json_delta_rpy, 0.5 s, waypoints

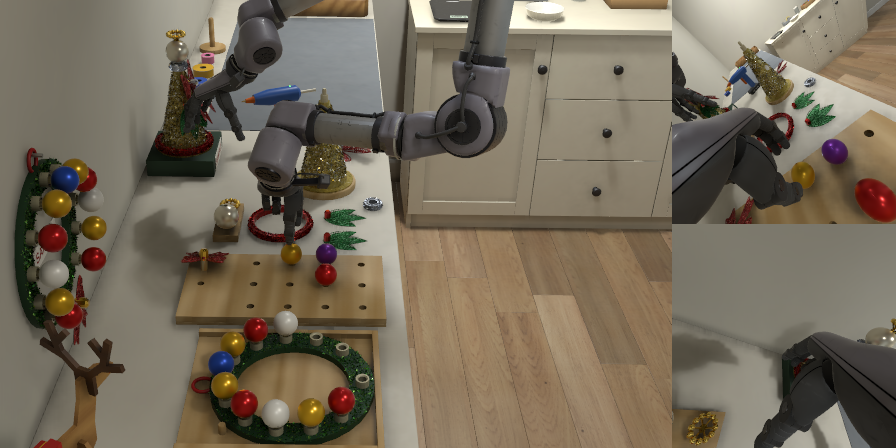R 615 95 164, 0 0 -100, 100 0 0, 96, tips 15 -12 123, 26 105 124, 5 106 125, -16 106 122, -40 102 103. L 355 280 95, 0 0 -100, -34 94 0, 48, tips 15 -15 124, 23 -78 125, 5 -78 125, -11 -40 66, -27 -37 59. Base. Camera -259 1549 935, 33 -80 -51, -92 -39 1

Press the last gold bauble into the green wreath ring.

{"right": {"position": {"x": 0.0, "y": 0.4, "z": 0.0}}, "left": {"position": {"x": -0.3, "y": 0.6, "z": -15.1}, "rotation": {"roll": 0.0, "pitch": -0.1, "yaw": -0.1}, "grip": 0.51, "thumb": {"thumb_x": 0.1, "thumb_y": 0.1, "thumb_z": 0.0}, "index": {"index_x": 0.5, "index_y": -0.4, "index_z": -0.1}, "middle": {"middle_x": 0.0, "middle_y": -0.4, "middle_z": 0.0}, "ring": {"ring_x": -0.2, "ring_y": 0.0, "ring_z": 0.1}, "little": {"little_x": -0.3, "little_y": -0.1, "little_z": -0.4}}, "base": {"forward": 0.0, "left": -0.1, "turn_left": 0.0}}
